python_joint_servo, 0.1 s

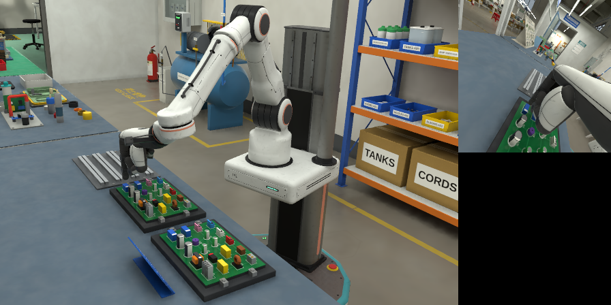R joints -8 24 103 -82 96 107, 588 -130 72, 3 -31 -95, -22 -93 30, 0, tips 30 62 114, 24 70 177, 9 62 105, -14 57 93, -32 55 84. Torso joints 360. Base. Camera 1355 883 605, -72 -60 -35, -64 76 3
arm.servo_j([-0.146, 0.426, 1.792, -1.425, 1.677, 1.864])
arm.gripper.move(0.000)
arm.move_thumb(0.030, 0.062, 0.114)
arm.move_index(0.024, 0.070, 0.177)
arm.move_middle(0.009, 0.062, 0.105)
arm.move_ring(-0.014, 0.057, 0.093)
arm.move_little(-0.032, 0.055, 0.084)
torso.move(0.360)
base.move(0.000, 0.000, 0.000)

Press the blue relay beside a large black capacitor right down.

arm.servo_j([-0.107, 0.252, 1.986, -1.421, 1.407, 1.846])
arm.move_thumb(0.030, 0.063, 0.114)
arm.move_index(0.024, 0.069, 0.177)
arm.move_ring(-0.014, 0.056, 0.094)
arm.move_little(-0.031, 0.055, 0.085)
